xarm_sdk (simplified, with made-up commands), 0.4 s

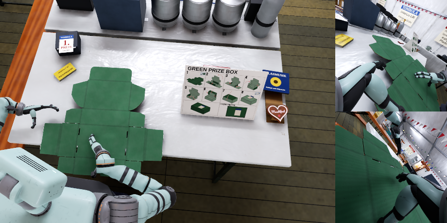R 356 -15 773, 27 4 -96, 69 69 22, 81, tips 13 -31 88, 18 110 90, 3 111 91. L 438 252 844, -55 -77 -33, -84 49 25, 81, tips 13 31 89, 18 -110 89, 4 -111 91. Base. Camera 19 -377 2111, 40 4 -91, 15 -99 2
right.set_servo_cartesian([356.4, -15.0, 773.4, 167.1, 9.3, 132.9])
right.set_gripper_position(850)
right.move_thumb(12.9, -31.4, 88.4)
right.move_index(17.8, 110.1, 89.6)
right.move_middle(3.1, 110.7, 91.2)
left.set_servo_cartesian([438.0, 251.9, 844.4, 142.8, -65.9, -85.6])
left.set_gripper_position(850)
left.move_thumb(12.7, 31.4, 88.6)
left.move_index(18.1, -109.8, 89.4)
left.move_middle(3.7, -110.9, 90.7)
base.move(0.0, 0.0, 0.0)

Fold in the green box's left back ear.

right.set_servo_cartesian([356.3, -15.2, 774.1, 161.8, 13.0, 132.0])
right.move_thumb(13.4, -31.3, 88.6)
right.move_index(17.9, 109.9, 89.7)
right.move_middle(3.2, 110.0, 91.5)
left.set_servo_cartesian([446.2, 247.7, 815.5, 111.5, -72.9, -56.4])
left.move_thumb(12.6, 31.0, 88.3)
left.move_index(18.1, -109.9, 89.4)
left.move_middle(3.8, -111.1, 90.6)
base.move(0.0, -0.1, 0.0)
